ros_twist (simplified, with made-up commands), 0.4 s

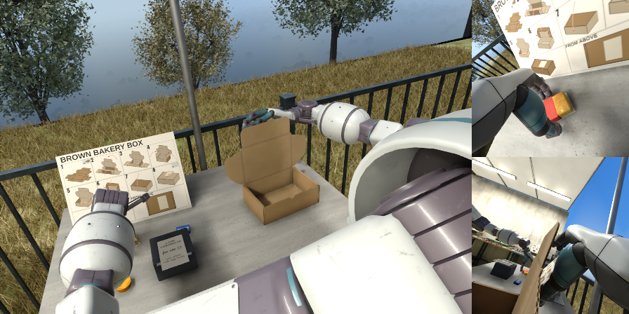R 848 12 225, -18 81 -56, 8 58 81, 119, tips 21 -14 152, 30 129 154, 6 130 154. L 785 580 31, -2 0 -100, -91 -41 1, 76, tips 21 -10 153, 30 -106 155, 6 -107 154. Base. Camera -52 454 722, 82 -30 -49, -40 -91 -10

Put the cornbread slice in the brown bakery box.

right_twist: {linear: {x: 0.000, y: 0.000, z: 0.000}, angular: {x: 0.00, y: 0.00, z: 0.00}}
right_gripper: {position: 0.119}
right_thumb: {thumb_x: 0.000, thumb_y: 0.000, thumb_z: 0.000}
right_index: {index_x: 0.000, index_y: 0.000, index_z: 0.000}
right_middle: {middle_x: 0.000, middle_y: 0.000, middle_z: 0.000}
left_twist: {linear: {x: 0.000, y: 0.000, z: -0.003}, angular: {x: 0.00, y: 0.00, z: 0.00}}
left_gripper: {position: 0.072}
left_thumb: {thumb_x: 0.000, thumb_y: -0.011, thumb_z: 0.000}
left_index: {index_x: 0.000, index_y: 0.007, index_z: 0.000}
left_middle: {middle_x: 0.000, middle_y: 0.009, middle_z: 0.000}
cmd_vel: {linear: {x: 0.000, y: 0.000}, angular: {z: 0.000}}
